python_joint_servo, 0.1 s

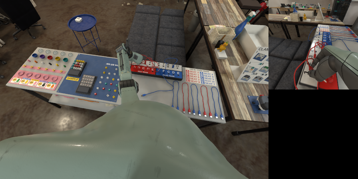R joints -22 42 50 -36 -82 130, 800 151 84, 51 15 -85, -5 -98 -20, 2, tips 19 41 149, 21 70 150, 8 54 76, -14 51 68. Torso joints 615. Base. Camera 93 15 846, 45 10 -88, 23 -97 0
arm.servo_j([-0.385, 0.726, 0.877, -0.623, -1.426, 2.270])
arm.gripper.move(0.002)
arm.move_thumb(0.019, 0.041, 0.149)
arm.move_index(0.021, 0.070, 0.150)
arm.move_middle(0.008, 0.054, 0.076)
arm.move_ring(-0.014, 0.051, 0.068)
torso.move(0.615)
base.move(0.000, 0.000, 0.000)

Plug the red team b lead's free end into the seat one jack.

arm.servo_j([-0.385, 0.742, 0.815, -0.627, -1.387, 2.298])
arm.gripper.move(0.000)
arm.move_thumb(0.020, 0.052, 0.146)
arm.move_index(0.023, 0.059, 0.146)
arm.move_middle(0.008, 0.054, 0.077)
